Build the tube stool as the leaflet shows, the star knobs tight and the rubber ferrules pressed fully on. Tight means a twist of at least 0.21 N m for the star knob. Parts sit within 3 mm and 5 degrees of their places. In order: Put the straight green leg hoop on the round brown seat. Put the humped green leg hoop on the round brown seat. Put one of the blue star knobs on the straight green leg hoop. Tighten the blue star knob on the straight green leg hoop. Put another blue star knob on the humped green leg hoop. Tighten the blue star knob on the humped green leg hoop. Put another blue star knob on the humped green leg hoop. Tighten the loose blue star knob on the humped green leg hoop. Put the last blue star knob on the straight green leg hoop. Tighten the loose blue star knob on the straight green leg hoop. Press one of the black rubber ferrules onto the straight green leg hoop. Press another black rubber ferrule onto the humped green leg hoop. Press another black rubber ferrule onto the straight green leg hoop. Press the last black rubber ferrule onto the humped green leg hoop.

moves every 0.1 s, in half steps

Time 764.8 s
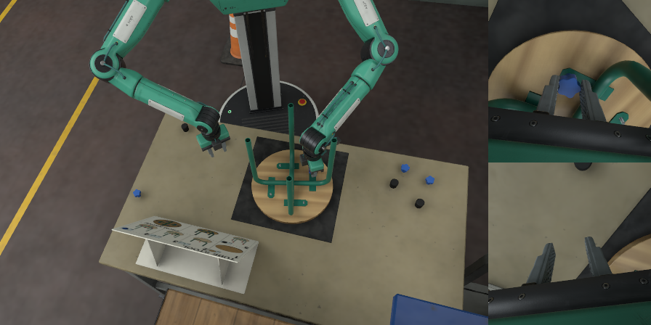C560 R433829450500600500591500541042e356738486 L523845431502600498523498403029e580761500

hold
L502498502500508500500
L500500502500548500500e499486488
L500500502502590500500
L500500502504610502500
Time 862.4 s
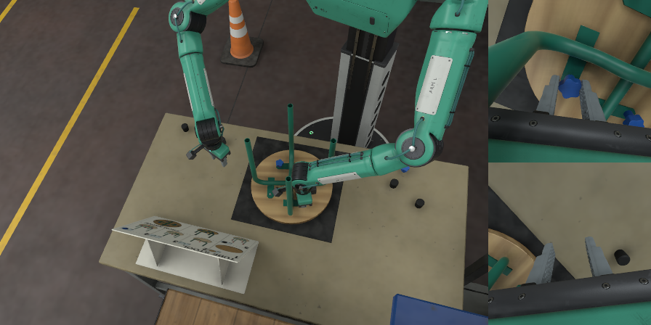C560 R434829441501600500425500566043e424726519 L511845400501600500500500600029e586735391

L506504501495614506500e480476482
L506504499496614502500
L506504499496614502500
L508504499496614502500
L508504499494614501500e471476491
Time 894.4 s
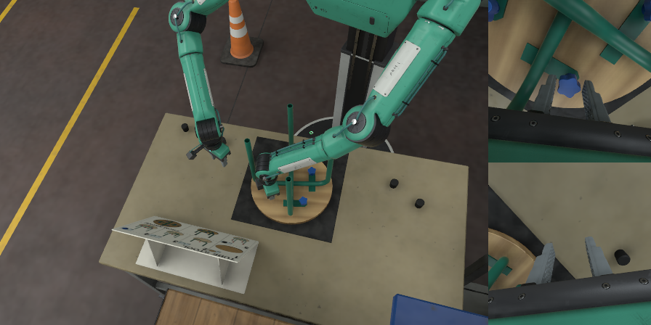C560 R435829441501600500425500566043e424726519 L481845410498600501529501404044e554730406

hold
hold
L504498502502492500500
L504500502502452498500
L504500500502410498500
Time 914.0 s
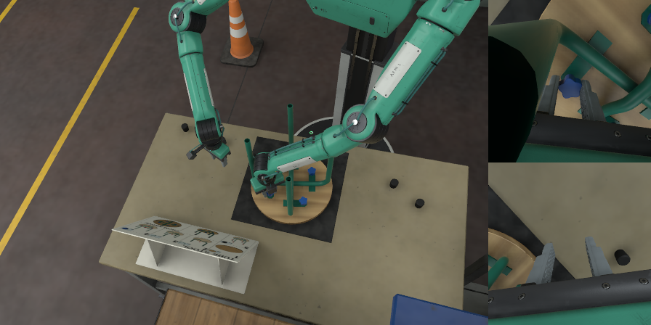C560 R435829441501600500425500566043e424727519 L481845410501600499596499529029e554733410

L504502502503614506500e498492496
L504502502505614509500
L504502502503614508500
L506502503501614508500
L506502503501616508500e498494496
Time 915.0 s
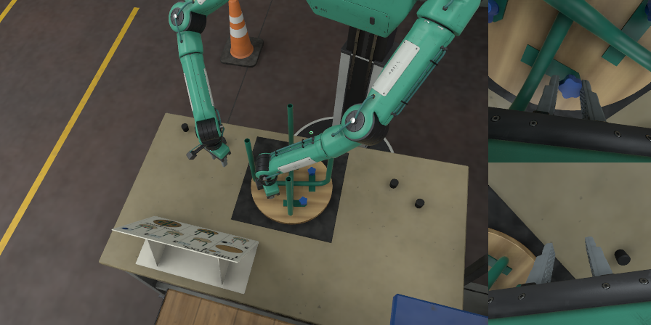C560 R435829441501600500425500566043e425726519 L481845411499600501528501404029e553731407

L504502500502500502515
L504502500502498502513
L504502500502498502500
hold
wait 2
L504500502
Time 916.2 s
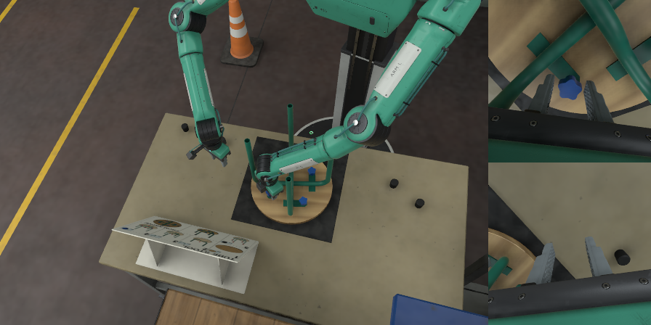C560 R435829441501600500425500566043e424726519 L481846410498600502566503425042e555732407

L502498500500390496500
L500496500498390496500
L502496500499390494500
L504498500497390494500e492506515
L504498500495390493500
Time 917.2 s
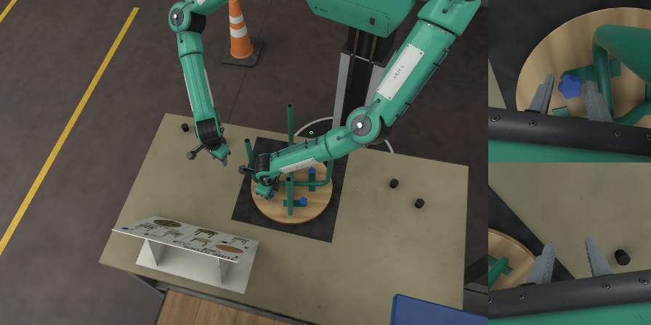C560 R435829441501600500425500566043e424726519 L481846410499600501547500588042e557735410

L504496500504390500500
L502496500502390498500
L504498500502390498500
L504498502502390498500e503506508
L504496500502396498500
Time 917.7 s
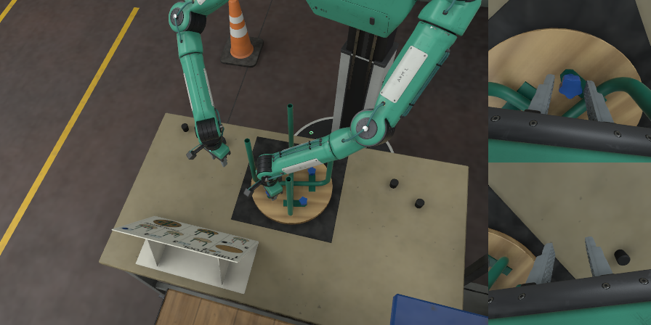C560 R435829441501600500425500566043e424726519 L481846410498600502442497581042e560738410

L502496500502422498500
L504498502502454498477
L502498502500480500500
hold
hold
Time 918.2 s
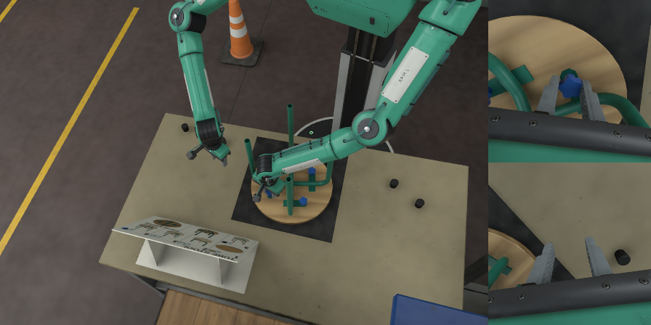C560 R435829441501600500425500566043e424726519 L481845410498600502420497560029e560739411

L502498500500508500500
L502498500498546502500
L502500500498588504500
L502500500498610504500e486488495
L502500500498614504500
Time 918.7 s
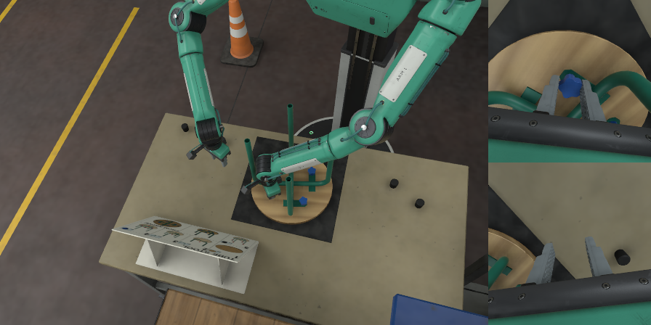C560 R435829441501600500425500566043e424727519 L481845410499600502472498596029e559737410

L502502500498614504500
L502502500498614504500e488490503
L504502500496614502500
L504502500494614499500
L504502500496614498500
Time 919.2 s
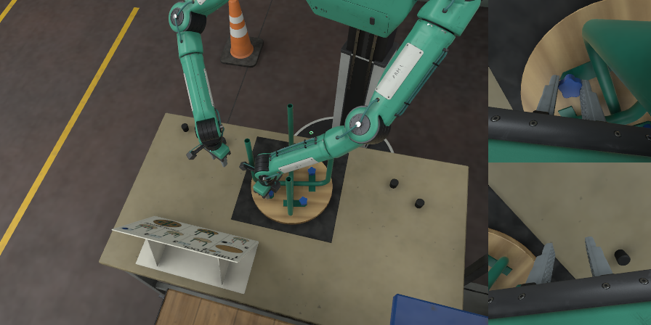C560 R435829441501600500425500566043e424727519 L481845410501600500570499572029e556735410

L504502502496614498500e481490508
L504502502500612502500
L504502502502614504500
L504502502503614506500e500496496
L504502502505614509500
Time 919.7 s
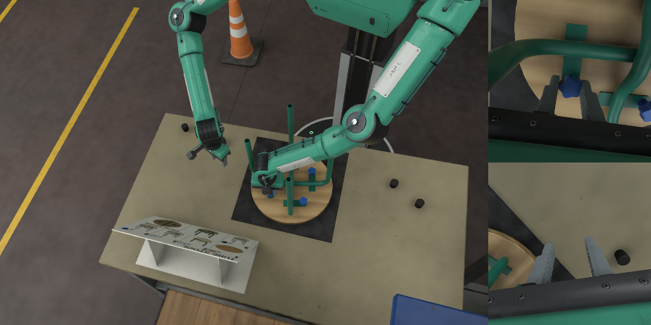C560 R435829441501600500425500566043e424727519 L481845410500600500597500476029e554732409

L504502502503614508500
L506502503501614508500e498498496
L506502503501614506500
L506502503501606506500
L506502503501566506500
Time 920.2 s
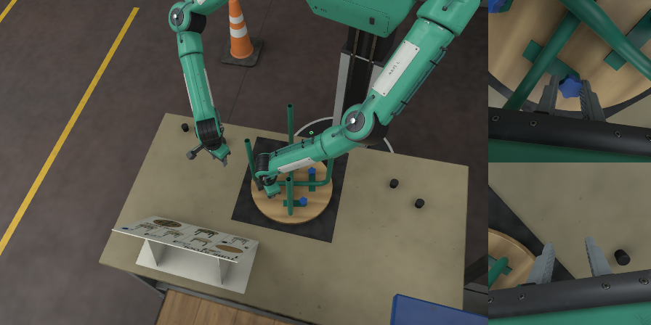C560 R435829441501600500425500566043e424727519 L481846410499600501533501406029e553731408

L504502502502524504500
hold
hold
L504502502502500502515
L504502502502500502513
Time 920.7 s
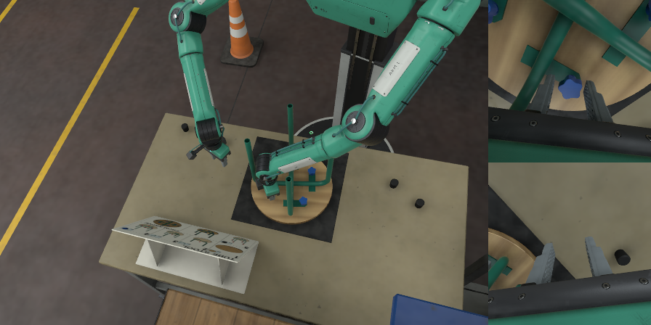C560 R435829441501600500425500566043e424727519 L481846411498600501528501404043e553731408

L504500500
hold
L502496500502492500500
L502496502502454500500e496500504
L502498502502414498500
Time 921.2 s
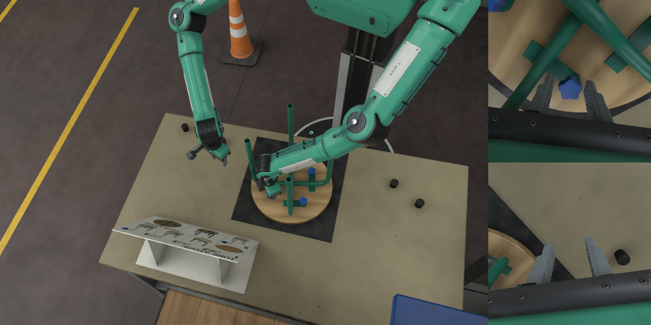C560 R435829441500600500425500566043e424726519 L481846411498600502549503413042e554731407

L502498500500394496500
L502498500500390496500
L502496500500390496500e497504508
L504496498498390496500
L502496498497390494500
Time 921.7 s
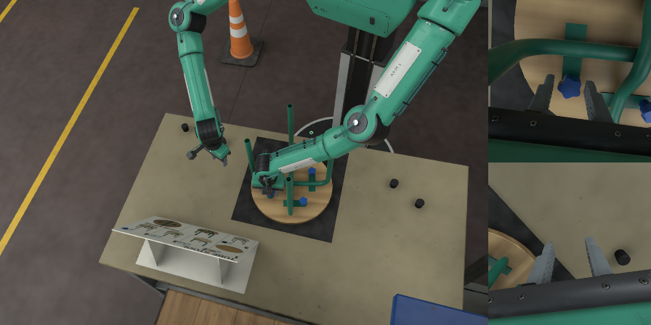C560 R435829441501600500425500566043e424726519 L481846410499600500600501496042e555732408

L504498500495390493500e490506517
L502498500496390496500
L502496500500390500500
L504498500502388502500e510506501
L506498499504388504500
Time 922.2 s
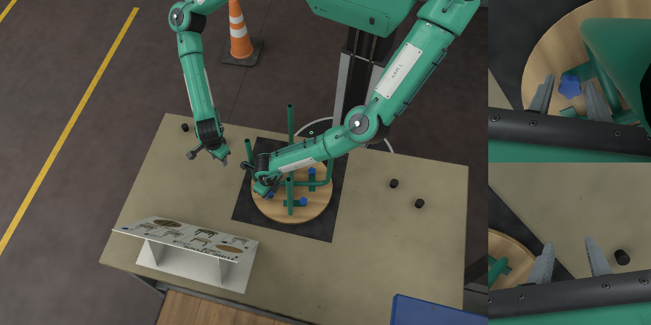C560 R435829441501600500425500566043e424727519 L481846410501600500564500577042e555734410

L504496500504390502500
L504498500504390500500
L502496502502390498500e503506506
L502496502502390498500
L502496502502390498500
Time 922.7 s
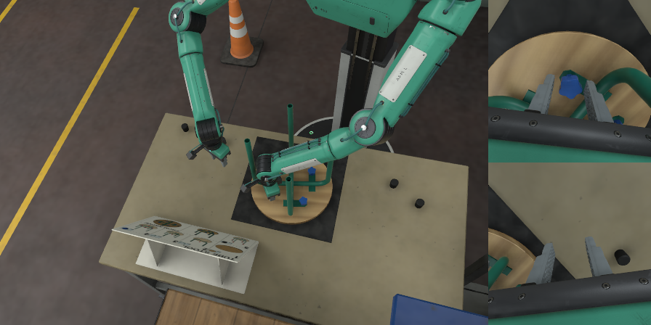C560 R435829441501600500425500566043e424726519 L481846410498600502459498591042e559737410

L504498500502394498500
L504498500502422498500e499504508
L504498500502454498477
L502498500500480500500
hold
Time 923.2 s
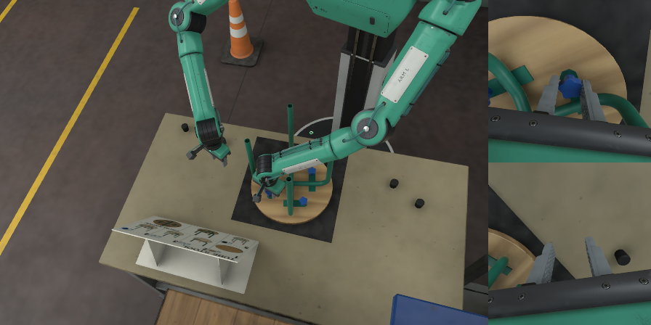C560 R435829441501600500425500566043e424726519 L481846410498600502420497560029e560738411

hold
L504498502500508500500
L504498502498550502500
L504500502498594504500
L504500502498616504500e486488497
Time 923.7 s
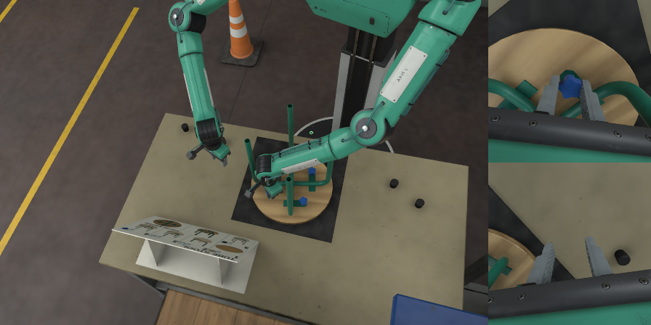C560 R435829441501600500425500566043e424726519 L481846410498600502454498589029e559738410

L504500502498620504500
L504502502498620504500
L504502502498620502500
L504502502496620500500e479490506
L504502500494620497500
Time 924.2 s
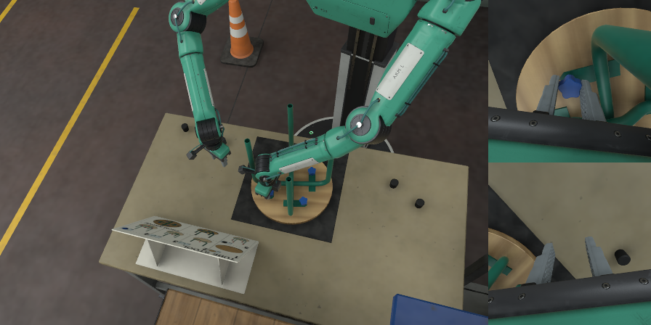C560 R435829441500600500425500566043e424727519 L481846410499600501548499588029e556735410

L504502500494622497500
L504502500496622500500
L504502500502620504500e492492501
L504502500503616506500
L504502500503594506500
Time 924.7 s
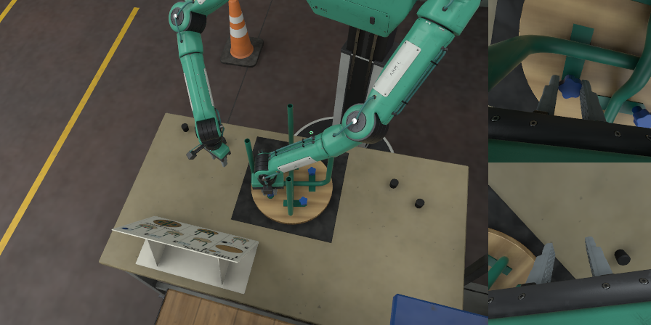C560 R435829441501600500425500566043e425726519 L481846410500600500599500489029e554732409

L504502500503572506500
L504502500501560506500
L504502500501558506500
L504502500501558506500e498496496
L504502500501560506500
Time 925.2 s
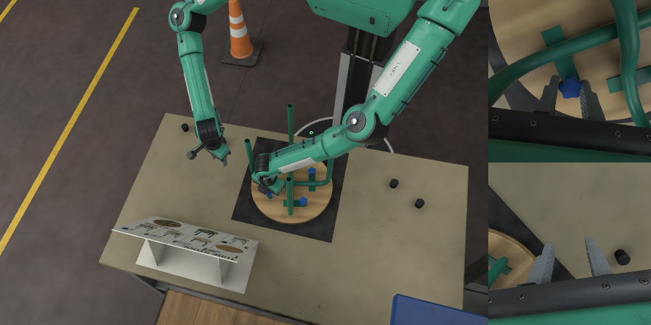C560 R435829441501600500425500566043e425726519 L481846411499600501579501439029e554732408

L504502500499560506500
L504502500499556506500
L504502500502536504500
L504502500502516502500
hold
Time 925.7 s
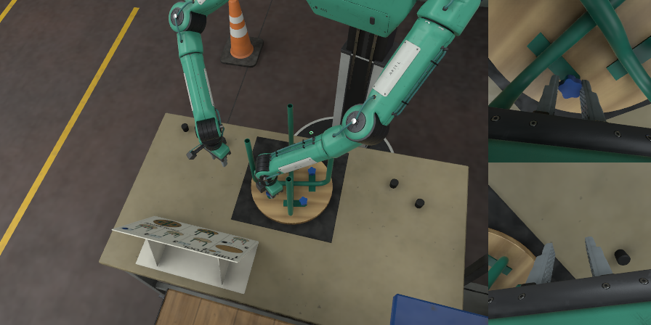C560 R435829441500600500425500566043e424726519 L481846411499600501558502418029e554731408

hold
L504502500502504502515
L504502500502504502513
hold
L502496500
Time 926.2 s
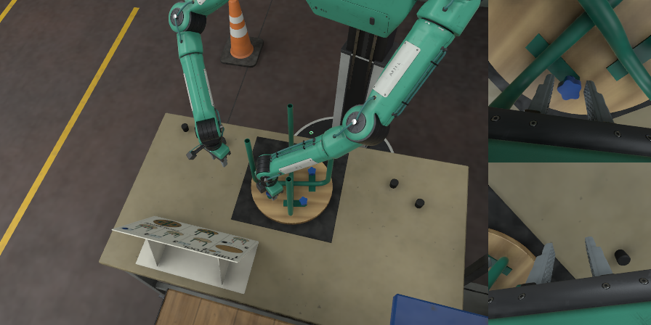C560 R435829441501600500425500566043e424726519 L481846410498600502556503417042e554732408

hold
hold
hold
L502476500
L504454500498498500500
L508444499498492500500
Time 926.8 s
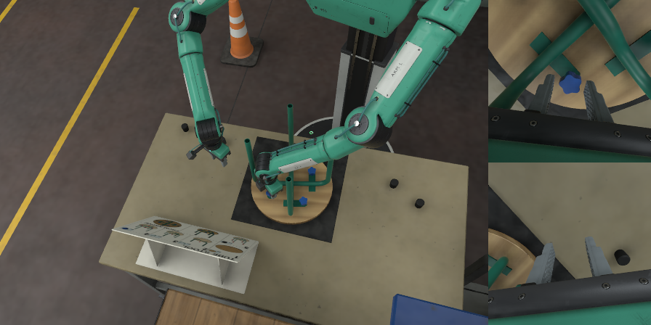C560 R435829441501600500425500566043e424726519 L481842410498600501556502417042e555729403

L512444497500486498500e508466457
L513440495500482498500e508462457
L512434497500478498500
L516426498498474498500
L520416496498472498500
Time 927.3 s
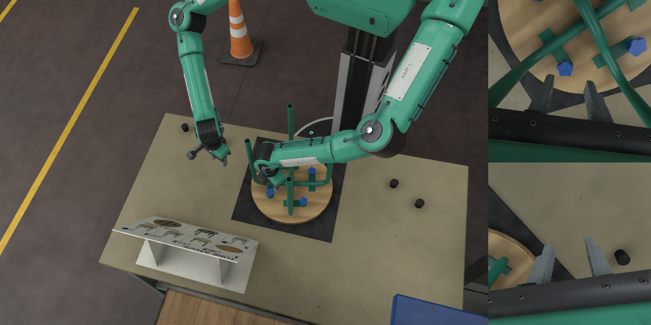C560 R435829441501600500425500566043e424726519 L484825410499600500570501429042e560719390

L525408494500466498500
L531400495500462498500e531448449
L536394498500456498500e535444449
L542394500500452498500e543448452
L548396503502450498500e548454457
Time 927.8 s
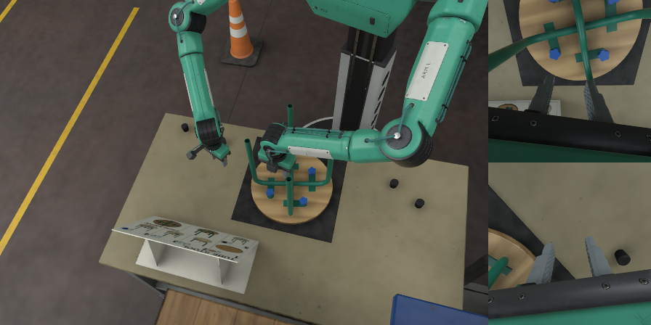C560 R435829441501600500425500566043e424726519 L492799409499600499591500459042e570705376

L554400503502448498500
L560406506500446498500
L566412506500444498500
L571416509500442498500
L579424510500440498500
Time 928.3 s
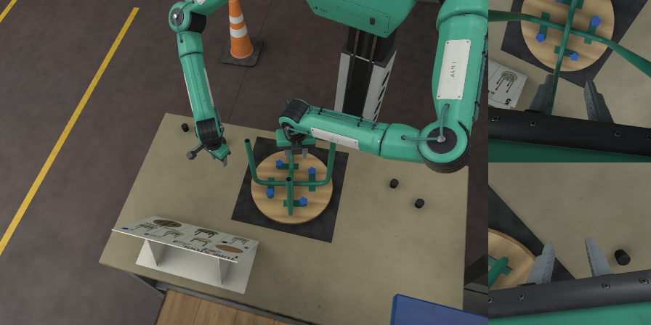C560 R435829441501600500425500566043e424726519 L507774410499600499600501508042e586695367

L590436509500440498500
L596448507502442498500e584480482
L602466506502446498500
L608482505500450498500
L614504503500454498500
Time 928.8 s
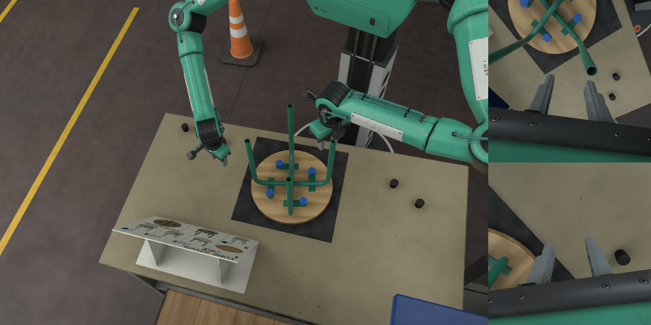C560 R435829441501600500425500566043e424727519 L532763412499600499583501556042e610691363

L616522501500458498500
L613542499502464498500
L605560496502470498500
L593578493500474500500
L583590490500478500500e581516534
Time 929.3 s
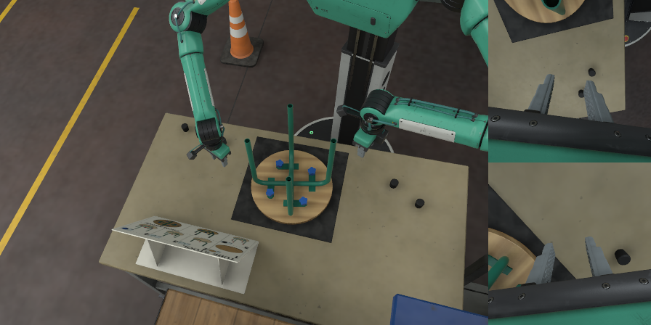C560 R435829441500600500425500566043e424727519 L560776411500600500560500580042e640696370

L571600489500482500500e557516530
L561606488500484500500
L559610496500482500500
L558608504498476500500
L557606512498468500500
